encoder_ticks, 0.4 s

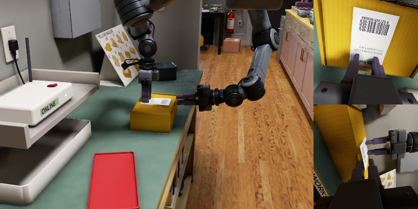R joints -24 -1 -68 75 70 21 -78, 240 42 888, 99 5 -14, 14 1 99, 14. L joints 67 17 -103 94 -71 -25 -12, 375 45 885, 3 0 -100, -4 100 0, 30. Torso joints 557. Base. Camera 62 1292 1350, 20 -91 -36, -98 -21 0
1778,2040,1274,2905,2841,2292,1161,14,2807,2238,871,3122,1242,1758,1916,30,557,0,0,2048

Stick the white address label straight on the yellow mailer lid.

1787,2017,1297,2843,2834,2312,1196,14,2790,2243,862,3163,1236,1729,1956,30,557,0,0,2048
